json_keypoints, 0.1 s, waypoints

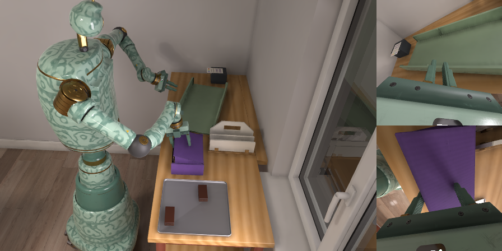R 462 -33 96, 23 1 -97, 97 1 23, 71. L 398 427 150, 82 25 -51, -13 -79 -60, 16. Base. Camera 497 -1279 1129, 0 81 -59, 100 3 4
{"right": {"points": [434.6, -34.1, 212.6, 417.5, -33.0, 85.4, 506.0, -32.1, 106.0]}, "left": {"points": [299.5, 397.6, 210.8, 396.0, 413.2, 138.9, 400.8, 441.6, 160.6]}, "base": [0.0, 0.0, 0.000]}

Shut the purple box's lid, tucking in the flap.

{"right": {"points": [437.2, -34.1, 212.7, 411.0, -33.0, 84.4, 513.5, -32.5, 106.2]}, "left": {"points": [299.9, 398.4, 210.3, 396.8, 413.4, 138.7, 401.5, 442.0, 160.2]}, "base": [0.7, -0.1, -0.001]}
